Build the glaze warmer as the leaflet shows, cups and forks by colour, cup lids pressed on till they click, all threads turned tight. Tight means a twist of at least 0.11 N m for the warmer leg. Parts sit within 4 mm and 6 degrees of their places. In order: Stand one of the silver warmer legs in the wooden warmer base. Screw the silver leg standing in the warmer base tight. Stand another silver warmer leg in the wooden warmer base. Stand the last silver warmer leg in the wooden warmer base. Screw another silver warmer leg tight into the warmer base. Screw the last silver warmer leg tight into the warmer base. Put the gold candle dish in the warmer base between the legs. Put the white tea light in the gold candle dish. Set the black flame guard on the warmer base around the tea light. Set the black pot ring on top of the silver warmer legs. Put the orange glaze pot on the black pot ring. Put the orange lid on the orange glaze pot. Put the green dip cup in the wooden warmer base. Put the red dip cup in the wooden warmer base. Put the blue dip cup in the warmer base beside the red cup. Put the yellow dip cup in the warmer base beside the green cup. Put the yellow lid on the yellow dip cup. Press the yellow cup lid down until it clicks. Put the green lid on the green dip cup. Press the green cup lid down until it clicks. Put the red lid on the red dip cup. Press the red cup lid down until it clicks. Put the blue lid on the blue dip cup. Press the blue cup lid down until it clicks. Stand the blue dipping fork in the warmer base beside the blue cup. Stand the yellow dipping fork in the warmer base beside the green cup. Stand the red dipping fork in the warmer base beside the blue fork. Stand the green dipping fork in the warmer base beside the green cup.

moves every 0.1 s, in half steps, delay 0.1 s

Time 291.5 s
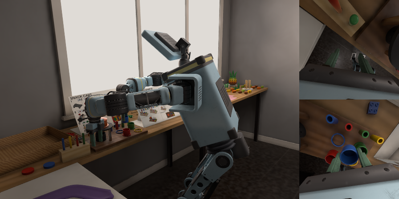C513 R450620625501600500520500598049e510558673 L420629544500600500538500593058e462556482

R468508470 L500500500
R484504487
R495502498
hold
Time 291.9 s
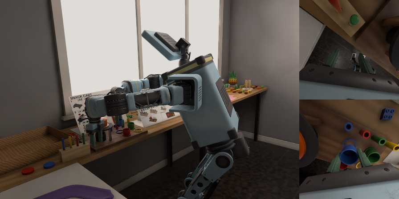C513 R442623618500600500520500598049e506560661 L420629543500600500538500593058e462556482

hold
hold
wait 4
R501516502
R499534503499502498500
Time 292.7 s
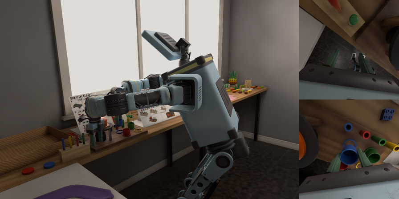C513 R442623618499600500520500598049e506560661 L420629544500600500538500593058e462556482

R499542503
R500540500
R501530502
R503522501
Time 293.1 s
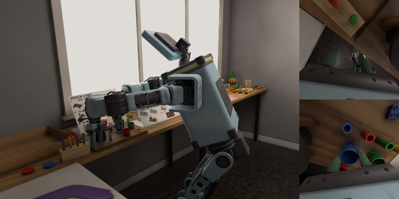C513 R442632619501600500521500598049e506564660 L420629544500600500538500593058e462556482

R500518500
R500516500
R500510500
hold
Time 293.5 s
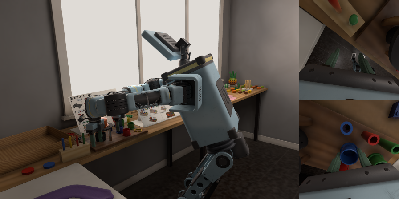C513 R442635619500600500521500598049e506567660 L420629544500600500538500593058e462556482

hold
R500502500500500500510
hold
hold
hold
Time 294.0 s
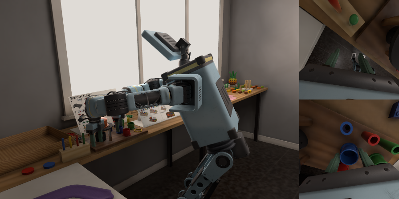C513 R442635619500600500521500598059e506567659 L420629544500600500538500593058e462556482

hold
hold
R500482500 L518500512
R502460504 L539500525
R511442517500502500500 L560500540e498492505
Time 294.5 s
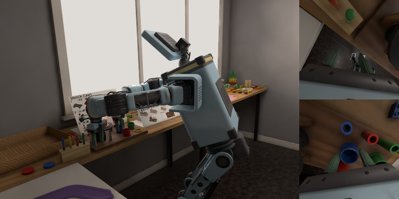C513 R442633619500600500521500598059e506566660 L422629545500600500538500593058e462556482

R525434533500504500500 L578500552e493492514
R540438553500508500500 L582498556e491496519
R551448565499512498500 L581500553
R556450570500512500500 L564498543
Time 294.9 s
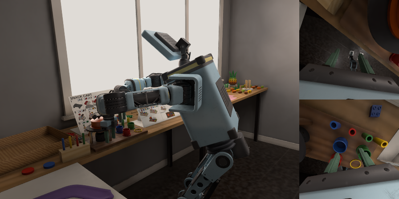C513 R449620627500600500525500597059e510559671 L439629557500600500538500593058e461556485

R559456573502512499500 L545502529
R557458574499510498500 L521500513
R557458574499510498500 L506500504
R559460573502510499500
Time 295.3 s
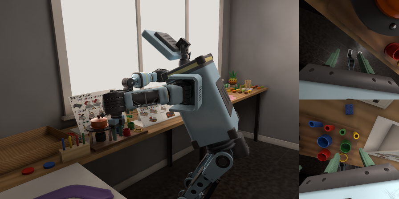C513 R461610643500600500534500594059e521553689 L447629562500600500537500593058e459556488

R557460574500510500500
R557460574499510498500e569476555
R559458573499510498500e574474551
R559458573502510499500
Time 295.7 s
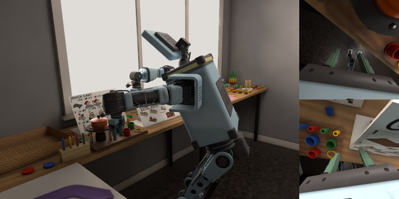C513 R474601660500600500541500591059e536548703 L447629562500600500538500593058e459556488

R557460574502510499500
R557460574499510498500
R559460573499510498500
R559460573502510499500
